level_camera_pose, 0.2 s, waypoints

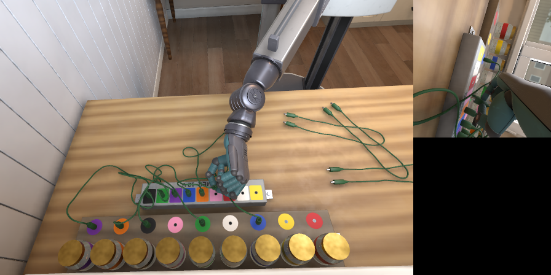R -13 517 197, -76 46 -46, 51 0 -86, 0, tips 16 37 105, 19 56 104, 7 33 70, -7 29 63, -17 31 56. Base. Camera 582, -4 83 56, 100 5 0
R497629299424546454551500414000t500500500i500500500m500500500r500500500l500500500 B500500500

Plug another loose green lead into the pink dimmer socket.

R497626299426550455551500414000t503511493i502490494m500500499r500500499
